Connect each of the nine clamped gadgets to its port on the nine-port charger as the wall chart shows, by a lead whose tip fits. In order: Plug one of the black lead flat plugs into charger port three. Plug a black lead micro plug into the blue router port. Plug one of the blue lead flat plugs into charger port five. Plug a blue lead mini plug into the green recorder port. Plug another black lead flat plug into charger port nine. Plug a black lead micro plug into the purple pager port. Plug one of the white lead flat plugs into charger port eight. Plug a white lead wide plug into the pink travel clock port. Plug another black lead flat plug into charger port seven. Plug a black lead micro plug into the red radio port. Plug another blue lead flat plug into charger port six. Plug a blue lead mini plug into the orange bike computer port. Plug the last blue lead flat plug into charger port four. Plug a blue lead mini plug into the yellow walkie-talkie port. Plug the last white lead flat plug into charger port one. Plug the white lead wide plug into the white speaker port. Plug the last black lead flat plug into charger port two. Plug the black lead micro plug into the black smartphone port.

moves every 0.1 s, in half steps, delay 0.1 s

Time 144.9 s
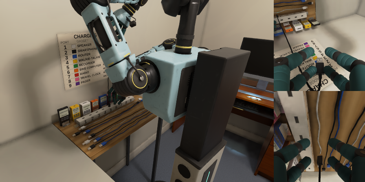C524 R472628478474591469577500437029t519477631i519523631m481523631r481477631e556550513 L469529454439579493442450436016t519517631i519484631m481488630r481515631e467495391

L502498499
hold
hold
hold
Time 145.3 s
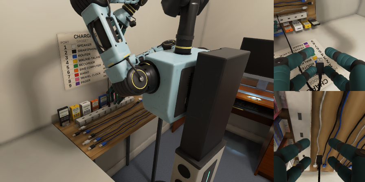C524 R472627478477591467582500442029t519477631i519523631m481523631r481477631e555551513 L469529454439579493442450436016t519517631i519484631m481488630r481515631e467495391

hold
hold
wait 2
R491498487500494500500
R482498476500488500500
